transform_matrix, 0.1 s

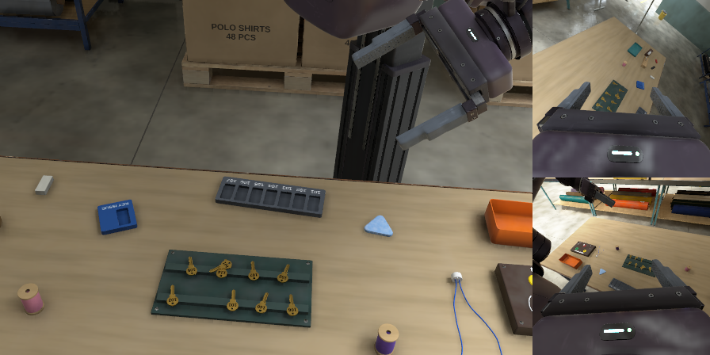R 316 72 438, 13 87 -48, 99 -15 -1, 110. L 346 468 393, 79 -32 -52, -16 -93 32, 110. Camera 731 848 721, -39 -65 -65, -86 51 2
right matrix: 0.079 0.988 0.133 0.316 0.469 -0.155 0.869 0.072 0.879 -0.006 -0.476 0.438; gripper: 0.110
left matrix: 0.591 -0.164 0.790 0.346 0.169 -0.932 -0.320 0.468 0.788 0.323 -0.524 0.393; gripper: 0.110

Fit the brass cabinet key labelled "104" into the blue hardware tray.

left gripper: 0.070
